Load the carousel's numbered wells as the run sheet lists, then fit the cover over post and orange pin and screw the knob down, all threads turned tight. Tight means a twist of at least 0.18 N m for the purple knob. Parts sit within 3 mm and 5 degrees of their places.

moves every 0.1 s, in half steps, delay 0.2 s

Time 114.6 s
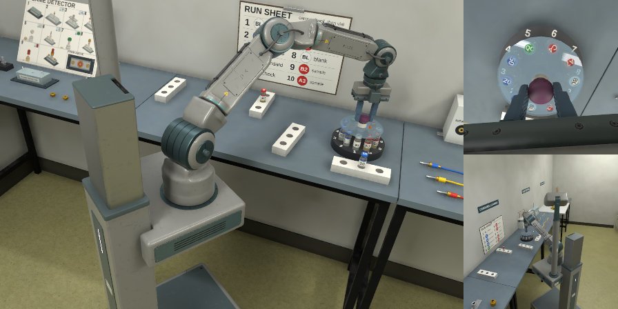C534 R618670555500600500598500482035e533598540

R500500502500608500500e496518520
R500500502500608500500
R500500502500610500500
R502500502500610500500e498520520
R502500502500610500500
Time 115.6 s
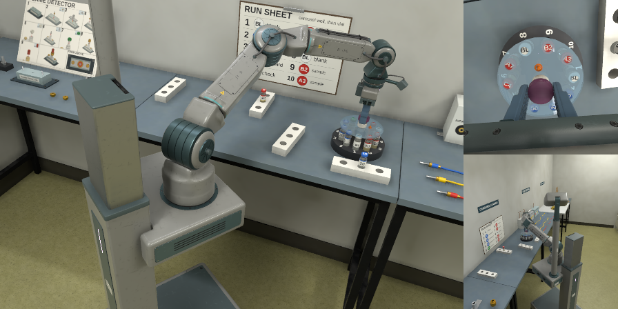C534 R618670555500600500442500418035e530607549

R500500500498610500500
R500500500500610502500
R500500500500610502500e502520511
R500500500500610502500
R500500500500602502500
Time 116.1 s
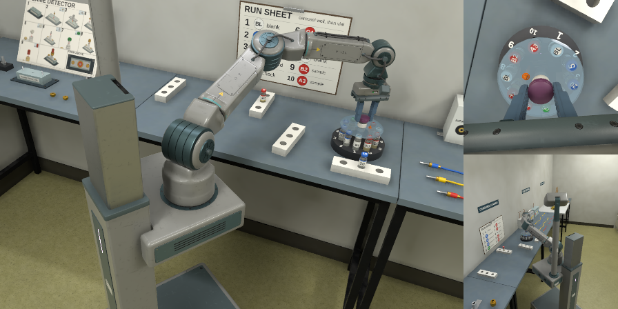C534 R619670556500600500400500505035e530612552

R500500500500564500500
R500500500500524500500
hold
hold
R498500500500500500511
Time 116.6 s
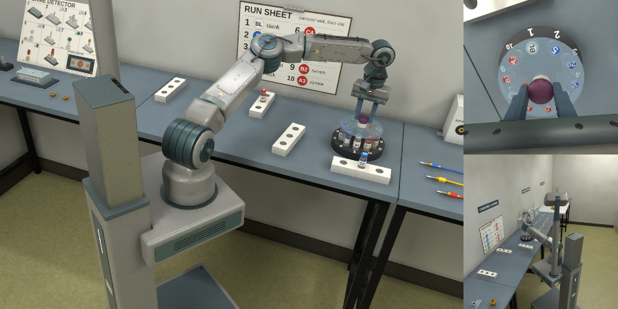C534 R619670556501600500414501551035e530614553

hold
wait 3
R500500500
R502500500500494500500
R500500500500456500500e502500498
R500500500500414500500
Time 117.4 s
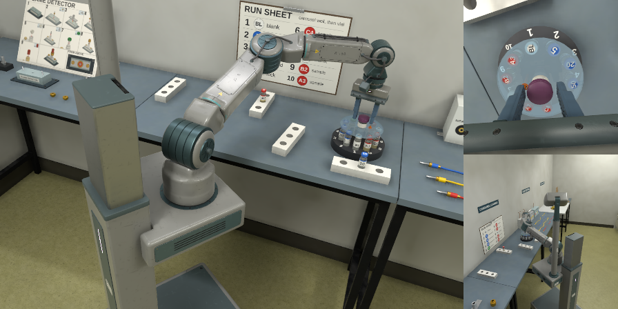C534 R618670556500600500413501550046e530614553

R500500500500394500500
R500498498500392500500e502484490
R500500500500390500500
R500500500500390500500
R500500498500390500500e502484490
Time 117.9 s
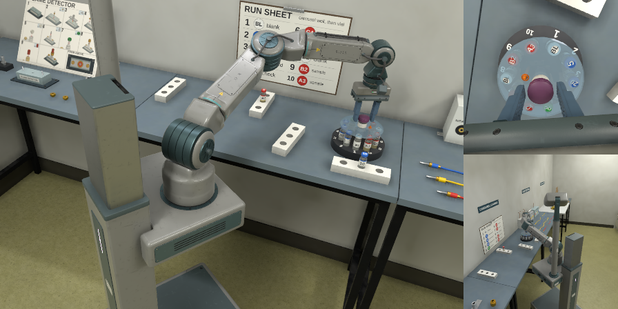C534 R618670556500600499404500473046e530611551

R500498498500392500500
R500500502500392502500
R500498500500390500500e503482486
R500500498502390500500
R498500500500390500500
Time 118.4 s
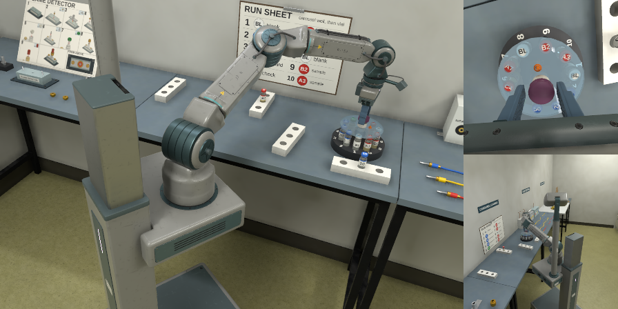C534 R618670556500600499471499404046e531606547

R500500500500390500500e503484484
R500500500500390500500
R500500500500392500500
R500498500500392500500e505484485
R500498500500390500500
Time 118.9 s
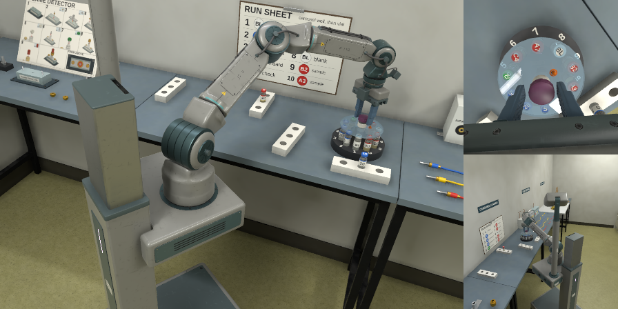C534 R619671556500600499573500431046e532601542

R502500500500390500500
R500500498502392500500e506486483
R500500500502392500500
R500500500500390500500
R500498500500390498500
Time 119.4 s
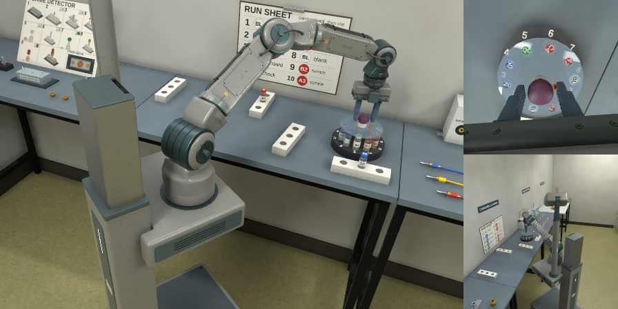C534 R618671555500600500599500514046e534597538

R500500498500390498500e504488480
R500500500500390500500
R500500500500392500500
R500498500500398500500
R500498500500436500500
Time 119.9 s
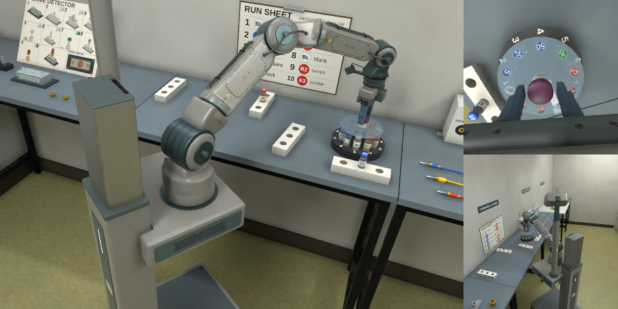C534 R619671556500600499532501595046e536594532

R500500500500476500500
hold
hold
R500500500500500500460
R500500500500500500460
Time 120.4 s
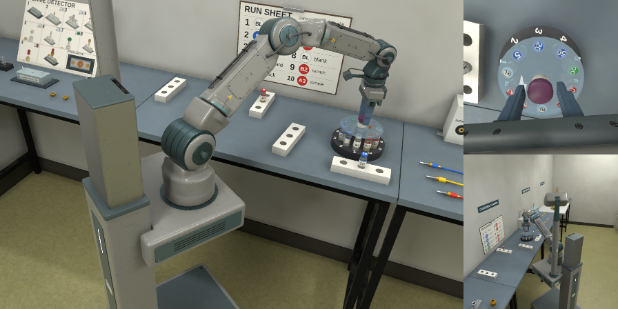C534 R618671556500600499503501600046e536593530

R500500500500500500460
hold
R500500502500500500465
hold
R500500502500508500500e496502507
R500500502500546500500e495506515
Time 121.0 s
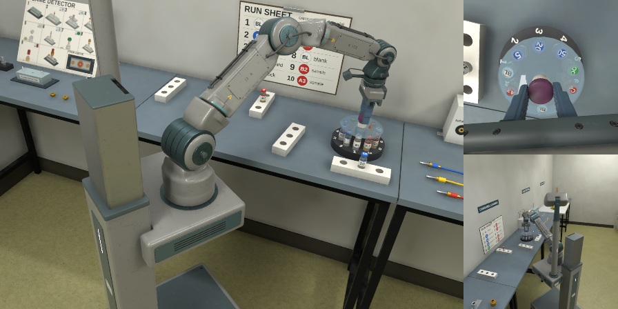C534 R618671555500600499503501600035e536593530

R500500502500586500500
R500500502500606500500
R500500502500608500500e491514525
R500500502500610500500
R500500502500610500500
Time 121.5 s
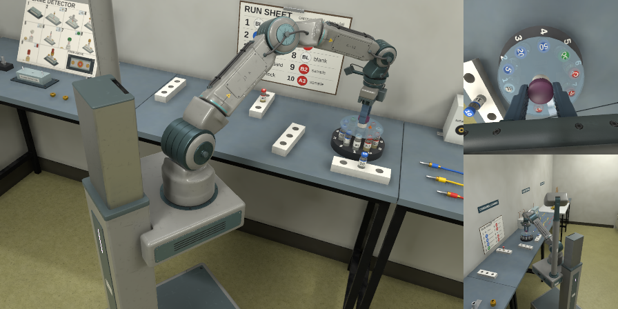C534 R618671555500600500568500574035e535595534

R500500502500610500500e493516523
R500500502500610500500
R500500502500610500500
R500502502500610500500e496518522
R500502502500610500500
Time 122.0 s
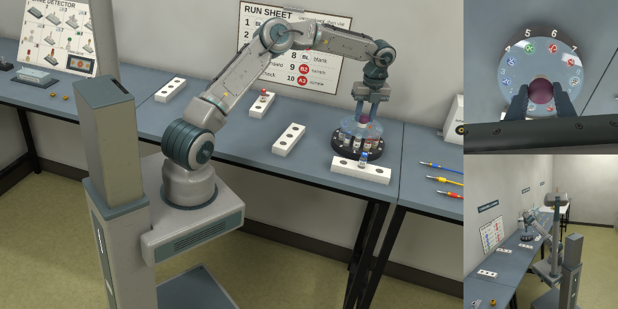C534 R618671555500600500596500473035e533598540

R500502502500610500500
R500502502500610500500e498520520
R500502502500608500500
R500502502500608500500
R500502502500610500500e498522520
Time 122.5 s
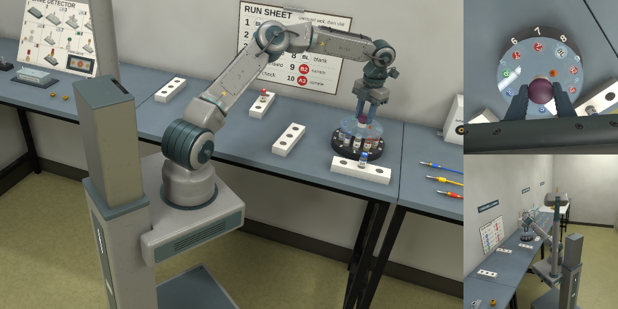C534 R618670555500600499529499404035e531603545

R500502502500610500500
R500502502500610500500
R500502502500610502500e502522513
R500502502500610500500
R500500500500610500500
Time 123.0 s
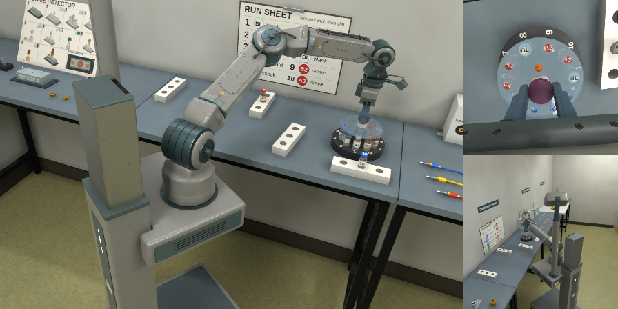C534 R618670555500600500434500425035e530608549

R500500500500610500500e502520513
R500502500500610500500
R500502500500608502500
R500502500500608502500e502524511
R500502500500602502500
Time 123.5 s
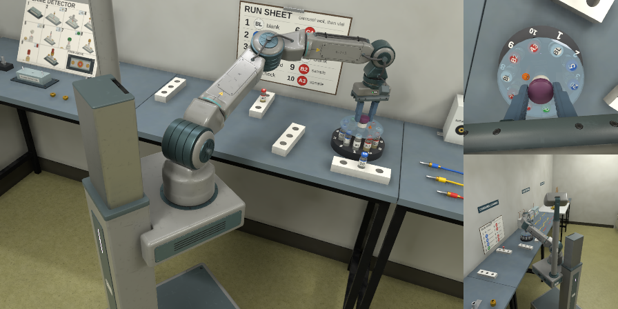C534 R619670556500600500400501505035e530612552

R500500500500566502500
R498500502500526502500
hold
hold
R500500500500498502512
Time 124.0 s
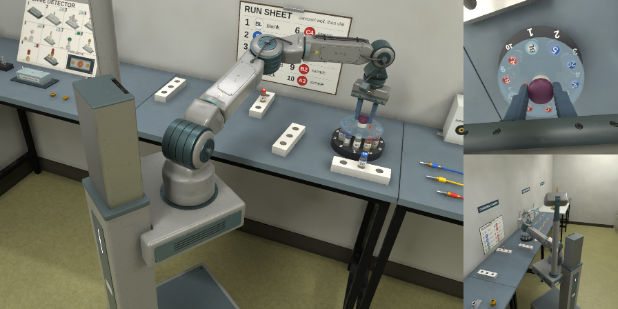C534 R619670556501600500414501552035e530615553

hold
hold
R498500498500500500500
R498500500500492500500
R500500500500456500500
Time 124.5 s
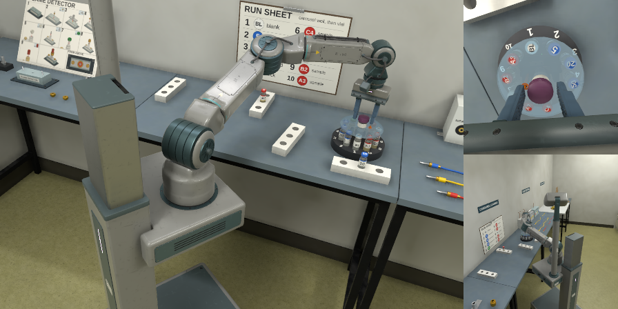C534 R618670556500600499414500551047e530615553

R502500500500416500500
R500500498502394500500e500486492
R500500500502390500500
R500500500500390500500
R500498500500392498500e500482492
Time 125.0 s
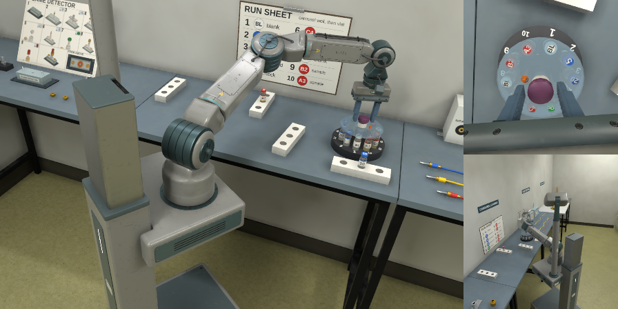C534 R618671556500600500402500482047e530612551

R500500498500392500500
R500500500500390500500
R500500500500390500500e502482488
R498498500502390500500
R500500500500390500500
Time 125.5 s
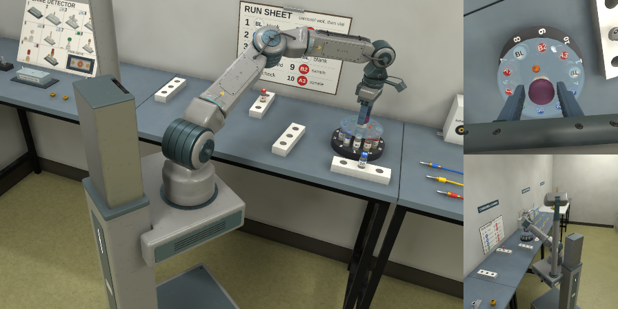C534 R618671556500600499462500408047e531607548

R500500498500392500500e503486486
R500500500500392500500
R500500502500390500500
R500498500500390500500e503482484
R500498498500390500500
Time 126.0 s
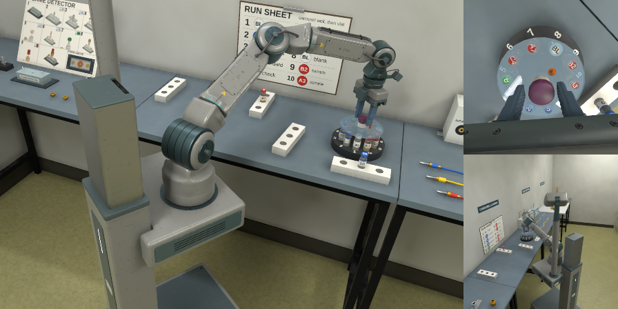C534 R618671556500600499557499418047e532602544

R500500500500390500500
R500500500500390500500e506486483
R500500500502392500500
R500500500500392500500
R500498498500390500500e506488483
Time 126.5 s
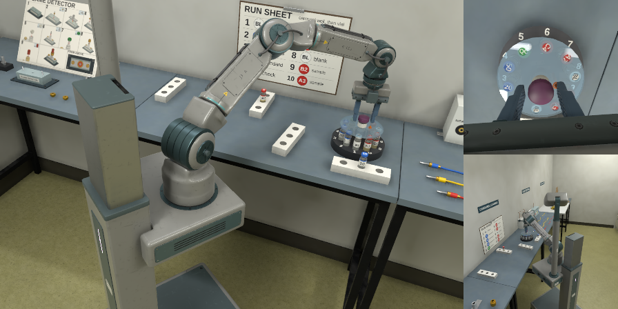C534 R618671556500600500600500505047e533598539

R500498500500390500500
R500500500500392500500
R500500498500392500500
R500500498500390500500e506488481
R500500502502398500500
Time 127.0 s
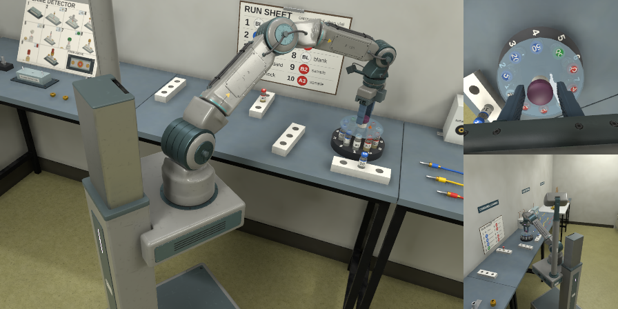C534 R618671555500600499550501586047e535594533

R500500502502436500500
R500498498500476500500
R500500500
R500500502500500500500
R500500500500500500460
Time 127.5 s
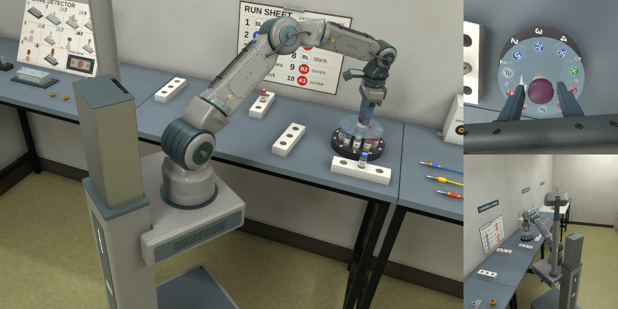C534 R618671556500600499503501600047e536593531

R500500500500500500460
R500500502500500500465
hold
R500500502500508500500
R500500500500544500500
R500500500500584500500e490510518
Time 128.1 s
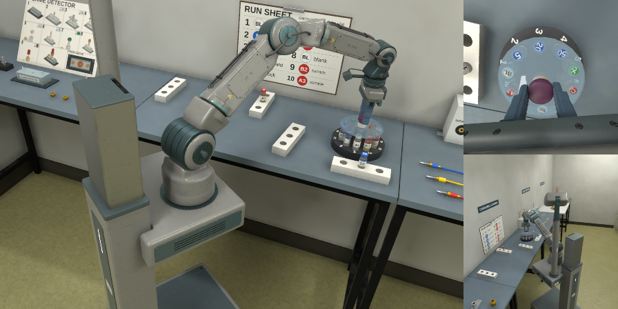C534 R618671555500600499504501600034e536593531

R500500502500606500500
R500500502500610500500
R500500502500610500500e491514525
R500500502500610500500
R500500502500610500500
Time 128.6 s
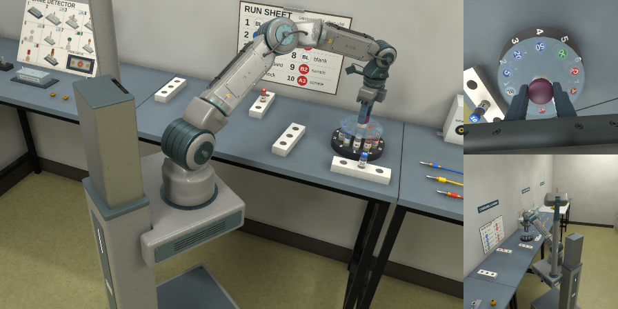C534 R618671555500600500575501566034e534596536

R500500502500608500500
R500500502498608500500e493518523
R500500502498610500500
R500500502500610500500
R500500502500610500500e496520522
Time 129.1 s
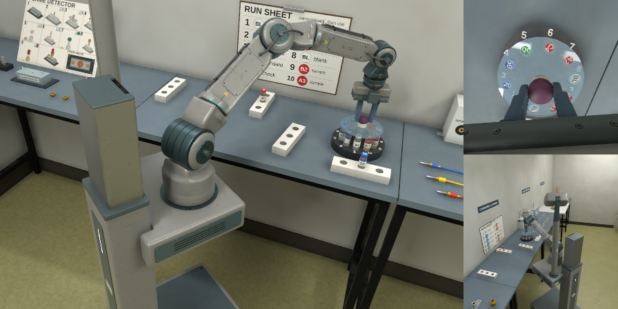C534 R618671555500600500596500473034e532600541

R500500502500610500500
R500500502500608500500
R500500502500608500500
R500500502500610500500e498520518
R500500502500610500500
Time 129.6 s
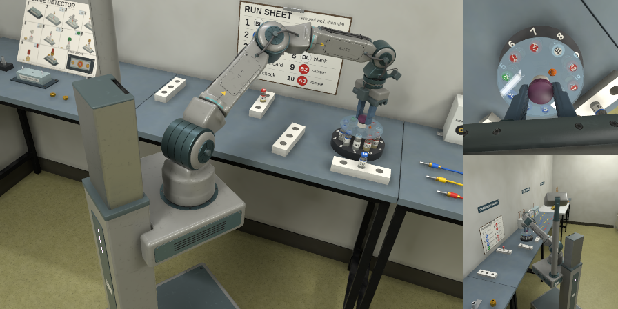C534 R618671555500600500529500404034e531604546

R500500502500610502500
R500500502500610502500e501524515
R500500500498610502500
R500500500498610500500
R500500500498608502500e500522512
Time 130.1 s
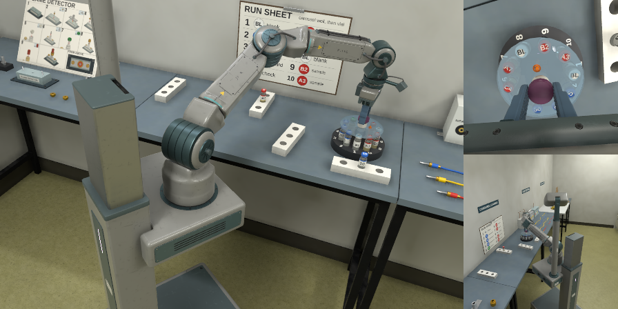C534 R618671555500600500434500425034e530609550

R500500500498608502500
R500500500498610502500
R500500500500610502500e502520509
R500500500500602502500
R500500502500566502500
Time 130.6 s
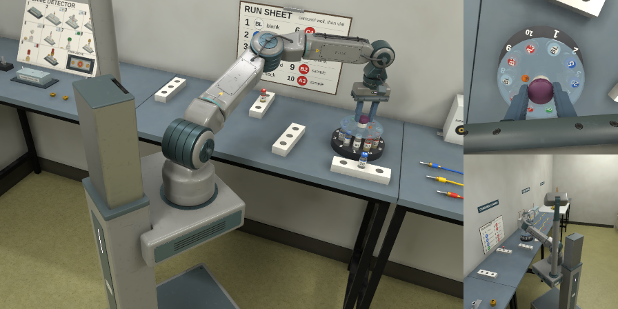C534 R619671556501600500401501515034e530614553

hold
hold
hold
R500500500500500502512
hold
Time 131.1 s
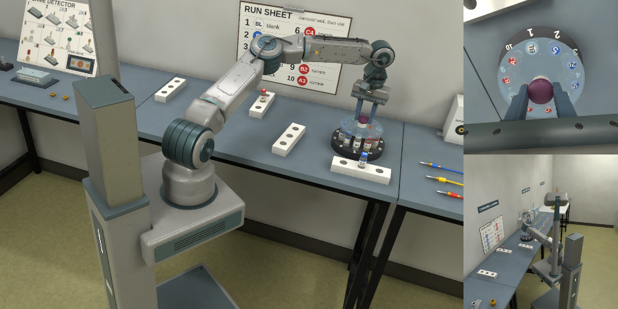C534 R619671556501600499414501551034e530615553

hold
hold
R498500500502476500500
R498500500502432500500e499492496
R500500498500402500500
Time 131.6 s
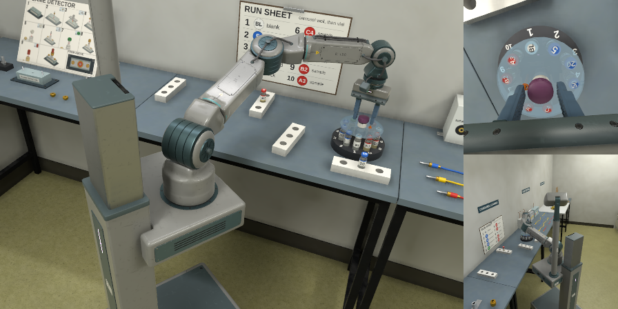C534 R618671556500600500411500546046e530615553

R500500500500392500500
R500498500500390500500e500482492
R500500500502390500500
R500502500502390500500
R500500498500390500500e500484490
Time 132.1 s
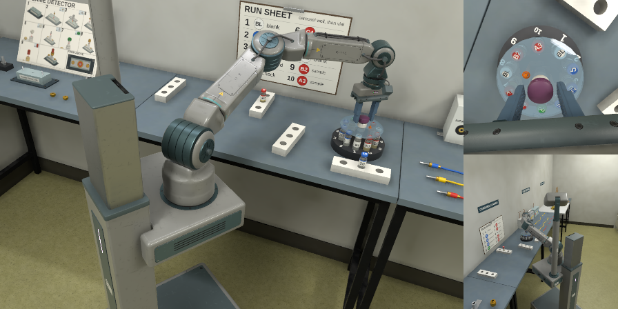C534 R618671556500600500411500454046e530611551

R500498498500390498500
R500500500500392500500
R500498500500392500500e503484486
R500498500500390500500
R500500500500390500500
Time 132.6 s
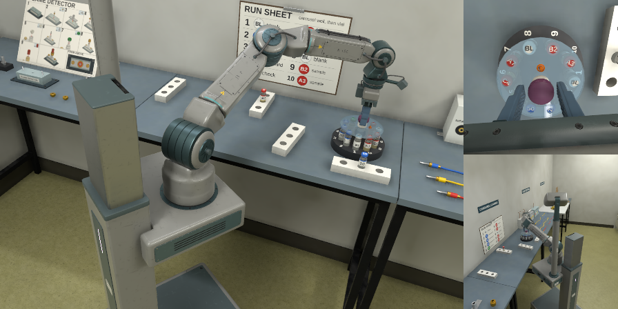C534 R618671556500600499491499400046e531606547

R500500498502390500500e505482485
R500500500500390500500
R500500502500392500500
R500500500500392500500e506484483
R500498498500390500500
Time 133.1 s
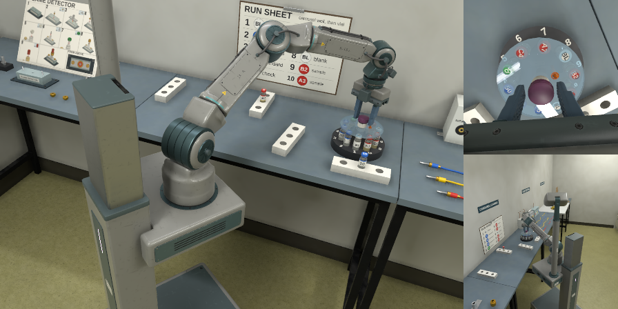C534 R618671556500600500585500447046e532601543

R500500500500390500500
R500498500500390500500e506486481
R500500500502392500500
R500500500502392500500
R500498500500390500500e506488481
